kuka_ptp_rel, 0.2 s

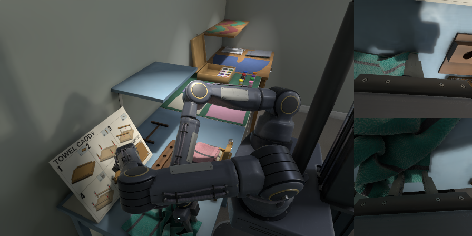R joints -29 92 30 78 -50 52 84, 267 202 17, -27 0 -96, 0 -100 0, 37. L joints 29 84 49 76 -78 75 43, 501 164 17, -23 0 -97, -1 -100 0, 0. Torso joints 592. Base. Camera 125 654 794, 34 -77 -54, -91 -41 0

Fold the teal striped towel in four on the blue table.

L: PTP_REL {A1 -1.38, A2 0.75, A3 0.07, A4 -2.86, A5 0.59, A6 0.57, A7 -1.28}
